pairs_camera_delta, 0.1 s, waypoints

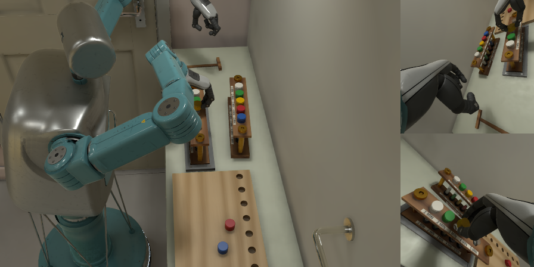R -9 -97 1381, -1 70 71, 100 -5 6, 20, tips 15 28 124, 21 64 125, 4 63 125. L 19 -352 1538, -1 70 72, -81 -43 41, 19, tips 17 -23 106, 17 -71 107, 6 -43 75. Base. Camera 1066, 0 -70 -72

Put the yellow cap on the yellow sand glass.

R: position x=+0 y=+1 z=+1 rotation rx=+0.5 ry=+0.4 rz=-0.4 grip=-14 thumb thumb_x=+1 thumb_y=+14 thumb_z=-4 index index_x=-1 index_y=-9 index_z=-3 middle middle_x=+0 middle_y=-5 middle_z=-2 | L: position x=+0 y=+0 z=+0 rotation rx=+0.0 ry=-0.5 rz=-0.7 grip=-1 thumb thumb_x=+1 thumb_y=+0 thumb_z=+0 index index_x=+0 index_y=+1 index_z=+0 middle middle_x=+0 middle_y=+0 middle_z=+0 | base forward=+0 left=+0 turn_left=+0.0
